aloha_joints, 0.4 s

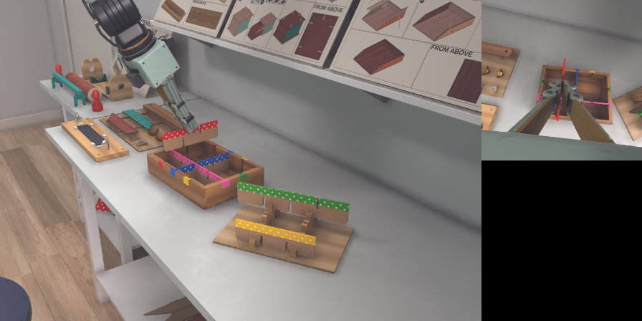R joints 41 29 121 69 21 -109, 670 -408 145, 49 2 -87, 8 -100 2, 3. Torso joints 12. Camera 122 -1495 584, 50 76 -41, 84 -55 -1
[0.719, 0.511, 2.108, 1.203, 0.370, -1.911, 0.02, 0.012]

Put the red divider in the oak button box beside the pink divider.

[0.724, 0.538, 2.107, 1.233, 0.383, -1.956, 0.00, 0.012]
